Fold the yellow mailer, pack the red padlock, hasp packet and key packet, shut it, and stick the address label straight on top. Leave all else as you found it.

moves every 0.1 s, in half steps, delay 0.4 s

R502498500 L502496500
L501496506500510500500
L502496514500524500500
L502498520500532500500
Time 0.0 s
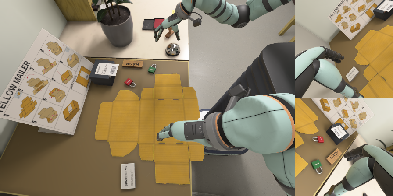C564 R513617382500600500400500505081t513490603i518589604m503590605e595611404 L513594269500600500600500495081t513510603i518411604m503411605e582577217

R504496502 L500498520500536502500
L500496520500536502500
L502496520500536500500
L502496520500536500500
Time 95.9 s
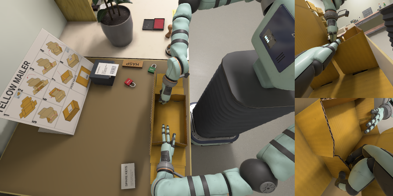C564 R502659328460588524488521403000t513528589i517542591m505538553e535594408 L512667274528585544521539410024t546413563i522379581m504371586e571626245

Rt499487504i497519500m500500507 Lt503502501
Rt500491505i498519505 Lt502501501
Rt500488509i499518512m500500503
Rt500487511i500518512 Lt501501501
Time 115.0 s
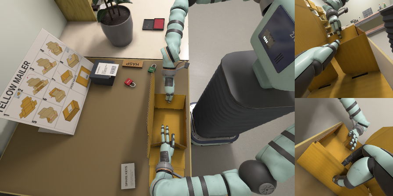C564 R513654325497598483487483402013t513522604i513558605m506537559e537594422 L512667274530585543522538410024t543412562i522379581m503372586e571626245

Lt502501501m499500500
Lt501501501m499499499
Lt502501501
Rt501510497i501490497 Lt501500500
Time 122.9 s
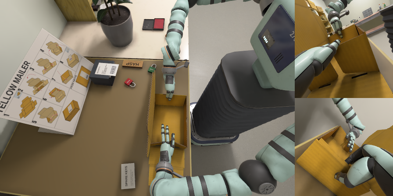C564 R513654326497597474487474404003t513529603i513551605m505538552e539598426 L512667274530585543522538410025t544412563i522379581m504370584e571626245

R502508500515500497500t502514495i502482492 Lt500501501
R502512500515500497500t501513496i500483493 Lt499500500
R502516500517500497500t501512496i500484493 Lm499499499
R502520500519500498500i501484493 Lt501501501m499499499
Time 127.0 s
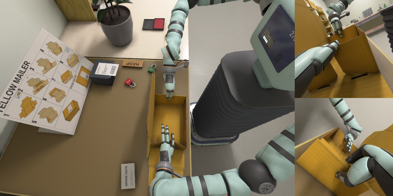C564 R513654326496595470487470405000t513532602i514550605m506538553e540601428 L512667274530585543522538410024t542412562i522379581m504370585e571626245

Lt502501501
R502498500500500500500t504523489i505474485 Lm499498496
R504500501504500499500t503519492i504478488 Lt503501501m499498496
R502502500511500498500t502516493i503480490 Lt501500500m499498495
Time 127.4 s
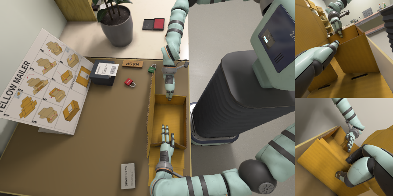C564 R513654326496596473487473405000t513532602i514549605m506538553e538597426 L512667274530585543522538410023t541412562i522379581m504373588e571626245

R502504498513500499500t502514495i503482492
R502508498515500499500t502512496i503483493 Lm500498494
R502512498515500497500t502511496i500484493 Lt499500500m500499496
R504516501517500497500 Lm500499497
R504522501519500496500t500510496i498486493
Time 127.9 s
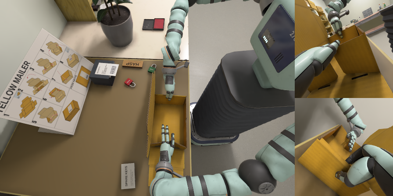C564 R513654326497597477487477404000t513531602i514550605m506538552e538596425 L512667274530585543522538410024t543412563i522379581m503372587e571626245

R504526501519498496500i499487494 Lt501500501m501500500
R504528501517498497500i500489495 Lt502501501
R504532503513500497500 Lt500500501m500500502
R504532503 Lm500500502
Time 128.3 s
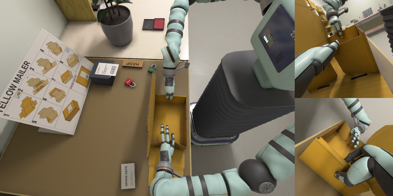C564 R513655326498599488487488402000t515531602i516549605m506539551e536592421 L512667274531585543522538410024t542412562i522379581m503370581e571626245

Rt500510497m500500503 Lm500501502
Ri501490496 Lt500501500m500501502
R503530505502500500500 Lm500501502
Lm500501502
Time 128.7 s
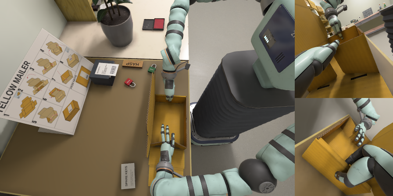C564 R513655326500600499487499401000t514531602i514547603m506538549e535589415 L512667274531585543522538410024t543412562i522379581m504370581e571625245

Lm500501502
Lt502501501m500501502
R501524504t500505499i501495498m500500502 Lt504502501m500501503
R501518504496500499500t500499500i500499500m500500501 Lt503501501
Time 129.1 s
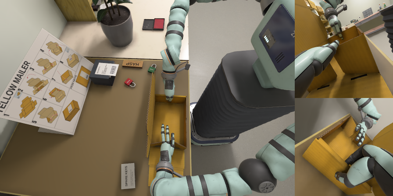C564 R513656326500600500487500401000t514531602i514547604m506538549e535589415 L512667274531585543522538410024t541412562i522379581m504370583e571625245

R501510504492500500500i500501500 Lt503502501
R502502502492500500500t500498500i500501500 Lt498499500m499501501
R504496503492500500500i500502500 Lt501501501
R502488502492500500500t500499500i500502500 Lt503501501
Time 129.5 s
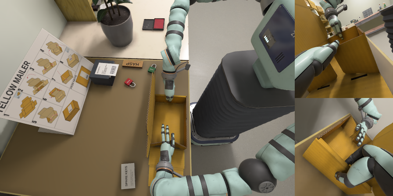C564 R513656326500600500487500401000t514531602i514548604m506538550e535588415 L512667274531585543522538410024t542412562i522379581m504371585e570625245

R502486502494500501500t500499501m500499501 Lt501501501
Lt502501500
Rt500498501i500502501m500499504 Lt500501500m500498497
Rt499497501i499504501m500499507 Lt501500500
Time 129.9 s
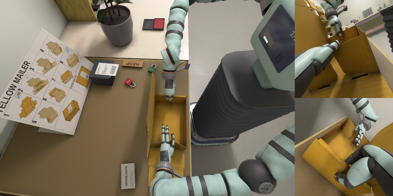C564 R513655326499600495487495401004t514528602i514550604m506538550e535590417 L512667274530585543521538410023t542412562i522379581m504373588e571626245

Rt499496501i499504501m500499507 Lt499500500m500497496
R502502500504500501500i499503500m500500506 Lt502500500
R505510497511502498500t500498501i500502500 Lm499497495
R505518495513502499500 Lm499497495
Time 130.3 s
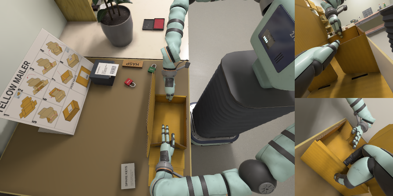C564 R513654326499600492487492401005t513527603i514551604m506537552e536590419 L512667274530585543521538410023t543413562i522379581m504373589e571626245

R504524499511500498500 Lt501500500m499497495
R504530501m499502505 Lt499500500m500497495
R505536503m499500509 Lm500497494
R505536505m499500512 Lm500498494
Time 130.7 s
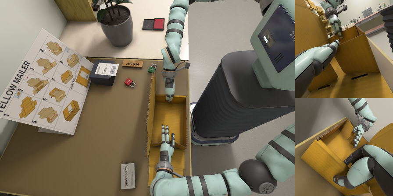C564 R514654326499600496486496401011t513523604i513556605m506536558e535589417 L512667274530585543521538410023t543412562i522379581m504373588e571626245

R505532505502500498500m499500514 Lm500497494
Rm500500516 Lt502501501m500497493
Rm500501517 Lt501501501m500501498
Rm500502518 Lt502501501m501500499
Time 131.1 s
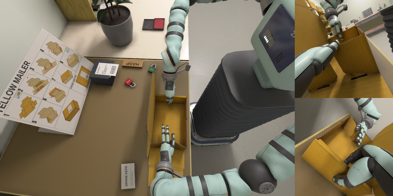C564 R514656325500600500486500401012t513523604i513556605m505537552e535589414 L512667274530585543522538410024t543412562i522379581m503371586e571625245

R505526507500500498500t500496500i500504500m500503519 L500496498t501501501m501501501
R505502507496500499500t500491500i500509500m499503519 L498478491500502500500
R505472505494500499500t500491500m499504519 L493458482500504502500t501501501m500501502
R505446497492502498500m499505515e500470512 L494440478497504505500t501500500m500501504
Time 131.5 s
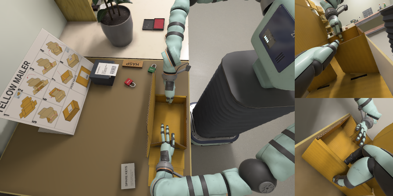C564 R514656325499600500486500401011t513523604i513556605m505536552e535589414 L512667274531585543522538410025t543412562i522379581m503369580e571625245

R503430484492504500500m500504506e498458500 L497434473494504509500t502500500m500501504
R505448456500512500500m500499493 L498440469490508516500t502500500m500502504
R506482434509518498500m500497490 L499450467485510521500t502500500
R502518439509518498500 L495454466483510523500
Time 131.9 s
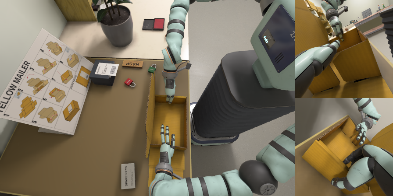C564 R514653325499600498486497401022t513516604i513564605m505536567e535588417 L512663272531585543520538410025t543413563i522379581m504370581e570623244

R500544461506512499500m500499496 L493456466485510523500
R501558484 L492456468485512523500
R502562498 L494460472483510521500
R503558505 L499474485489506512500
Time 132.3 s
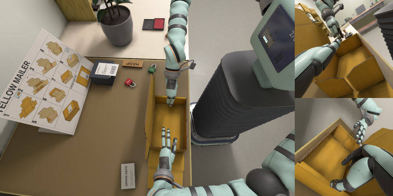C564 R514644316500600498478498403026t513513604i513565605m505538566e534579409 L510651265523591534511532406025t546413563i522379581m504371585e571617238

R503552505 L503488496
R504542501
R502530500
R502516502
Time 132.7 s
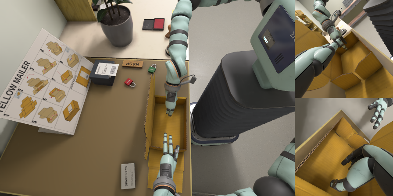C564 R514656311501600501473501404026t513513604i513565605m505537562e535586400 L507642257509597522499522402025t547413563i522379581m504371586e572611234

hold
Ri500501501
hold
Ri499501501 Li500500501
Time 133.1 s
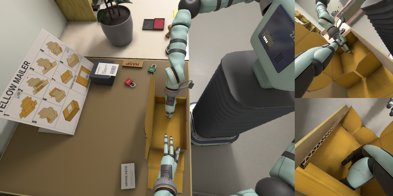C564 R514665311500600500473500404026t513512604i513564605m505537562e535593399 L507641256508598520498520402025t547413563i522379581m504371586e572610234

Lt510508504i498505505m499508508
Ri499502500 Lt519530519i494514514m499543520
Ri500503500 Lt510555533i492525519m500579503
Lt480573537i493524516m502578469
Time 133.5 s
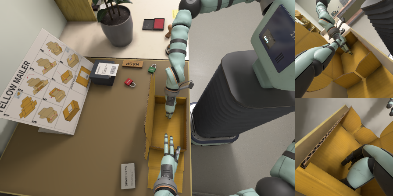C564 R514665311500600500473500404025t513513604i513565605m505537562e536593399 L508641256508598520498520402025t547413563i522379581m504371586e572610234

Lt454570525i496519510m502546461
Lt459546509
Ri499503501 Lt473524499
Lt489511497m500501495
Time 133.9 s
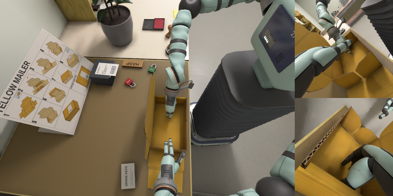C564 R514665311500600500473500404025t512513604i513565605m505537562e536593399 L508641256508598520498520402021t564439580i517392594m503418605e572611234

R503508507 L502500502t493498500i500503501m500500496
R503508523i499504500 L500506508t496492498i499508501
R504508538e497492526 L499512514500502502500t498487494i500511496
R504506548 L498514518499502504500t499487487i500512490
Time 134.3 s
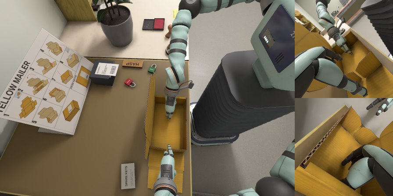C564 R514665311500600500473500404025t513513604i513565605m505537562e536593399 L508641256508598520498520402056t520506605i513411604m505464566e572611234

R506506550t501503500i501497500 L500514518t500490488i500511487
R506506550t500507499i501492499m500500498 L502514519500500502500t500496498i500504499
R508506549t501510499i502488499m500500497 L500516518497502504500t500490499i501510499m500500498
R508506549i501489499 L500514518t499499497i500502496m500500499e497520514
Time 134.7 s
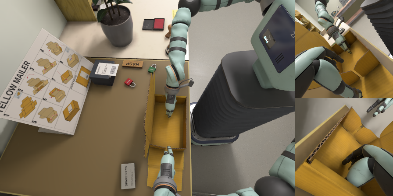C564 R514665314500600500473500404026t513514604i512568605m505537562e535592403 L507643257507598520497520402045t513500603i513420605m505464563e572612234

R506506548t500502500i501493500m501500497 L501514516500500502500t500494497i501506497m500500499
R506506548t500498500i500497500 L501516516500500502500t501488496i502511496m500500498
R506506548t500496500i500499500m500500497 L501516516t500501499i500499498m500500501
R506506548t500495500i500501500 L500514518499502504500t500507499i499494498
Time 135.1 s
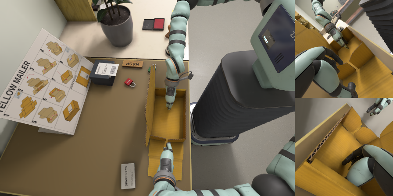C564 R515665324500600500473500404019t513519604i513564605m505537561e535590411 L507647261505598519496519402029t513489594i513431597m505463562e572615236

R506506548t500495501m499500500 L500514518t500509500
R506506548m500500502 L501516516498502502500i499496500
R506506548t500496501i500501501 L501514516498500502500
R506506548m500500502 L501514516499500504500
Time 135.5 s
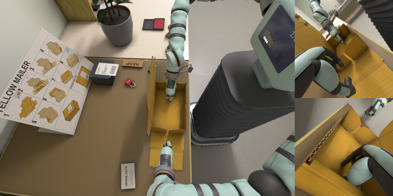C564 R516665333500600499473499404016t513521604i513562605m506537557e536590421 L507651264504598519495519402016t513480590i514441592m505463561e572619238

R505508544t500495500i500501500m500500502 L501514516
R505508527
L499500504498500500500
R503508507m500500501
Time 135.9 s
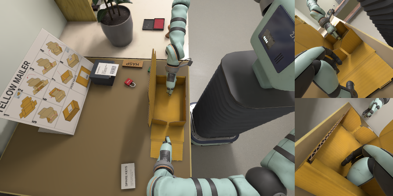C564 R517665342500600500473500404018t513519604i513563605m505537558e538588429 L506655267503598518494518402029t513489590i513432591m505463562e573622240

hold
hold
Rm500500501
Ri500502501 L503494505
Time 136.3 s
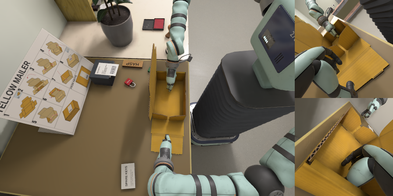C564 R517665347500600500473500404020t513517604i513563605m505537560e539588433 L506657269501598517493517402029t513489590i513432591m505463562e573623241

hold
hold
L502500502
L504518503
L504538503
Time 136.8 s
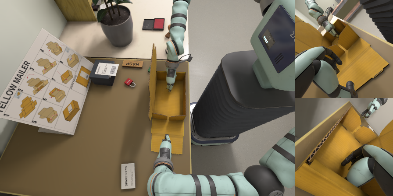C564 R517665347500600500473500404020t513517604i513563605m505536561e539588433 L506657269501599517493517402029t513489590i513432591m505463562e573623241

L504546503
L505542505500498500500
R502508502 L505524515504498501500
R502508498 L505502526508500500500
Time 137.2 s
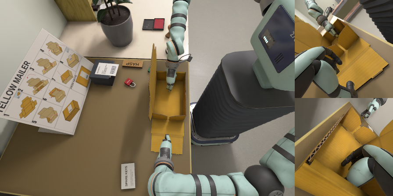C564 R517665347500600500473500404020t513517604i513562605m505536561e539588433 L507659269501599517493517402029t513489590i513432591m505463562e573624241

R501508494t499497501 L502478521516500499500
R502508492 L501460515523500499500
L501454515521500498500
R502508500 L502456519516500499500t499498499
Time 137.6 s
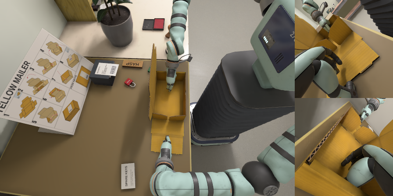C564 R517665347500600500473500404020t513516604i513562605m505536561e539588433 L507668270501598519494519402029t513489590i513432591m505463562e574628244

L503458527
L505460534500500500500t499497499
L506466540494500501500
L504472538492500500500
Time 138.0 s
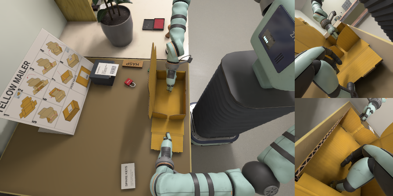C564 R517665345500600500473500404025t512511605i513560605m505536561e538588431 L508661274502595532494532405031t513491591i513432591m505463562e574628244

L500486502488500500500
L496502460484500501500
L494526440484500501500t501501500
L496544442484500501500
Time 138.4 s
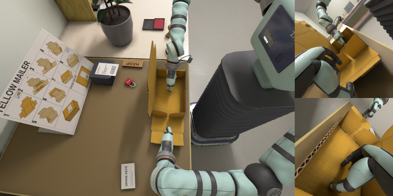C564 R517665345500600500473500404025t512511605i513560605m505536561e538588431 L508653280502595532494532406029t512490591i513432591m505463562e575627242

L497532465
L500510490496500501500
hold
hold
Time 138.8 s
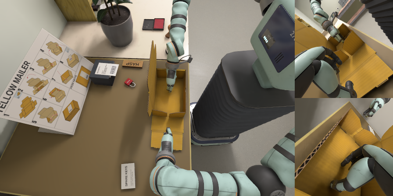C564 R517665346500600500473500404025t512512605i513561605m505536561e538588431 L508655274501598522494522403028t512488590i513432591m505463562e574624240

hold
L500498500
L498504508
L497512522498502500500e494514521
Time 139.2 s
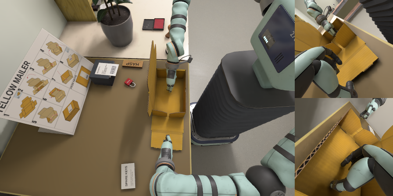C564 R517665345500600500473500404025t512511605i513561605m505536561e538588431 L507659269501598518494518402028t513489590i513432591m505463562e574624241

L499522526e493518523
L501530516
L503524515502500498500
R500508498 L503508523506500499500
